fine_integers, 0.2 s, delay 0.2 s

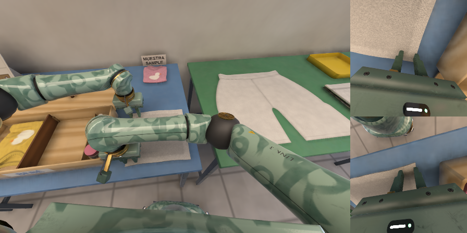R 301 183 17, -1 1 -100, -18 98 1, 27. L 511 219 16, 1 -1 -100, -17 99 -1, 27. Base. Head 4 54. Camera 171 5 487, 59 4 -81, 7 -100 0
30101,18285,1669,2795,-31196,-141,2729,51069,21936,1577,-2649,31237,-117,2746,0,0,0,691,9413

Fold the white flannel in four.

30104,18299,1417,2794,-31190,-141,2330,51012,21834,1327,-2650,31243,14,2346,2,-5,0,671,9409
